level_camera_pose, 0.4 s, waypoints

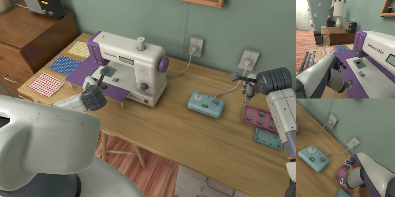R 354 639 513, 0 100 0, 29 0 96, 28, tips 15 25 125, 23 69 126, 6 69 126, -10 40 66, -21 39 60. L -241 679 642, 30 73 62, 84 10 -53, 24, tips 15 -20 124, 15 -74 125, 7 -43 74, -10 -40 66, -21 -39 59. Camera 1604, -4 78 63, 100 5 0
R589660378500600500529500596028t500500500i500500500m500500500r500500500l500500500 L440670411530573562584510447024t500500500i500500500m500500500r500500500l500500500

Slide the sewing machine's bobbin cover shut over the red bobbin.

done
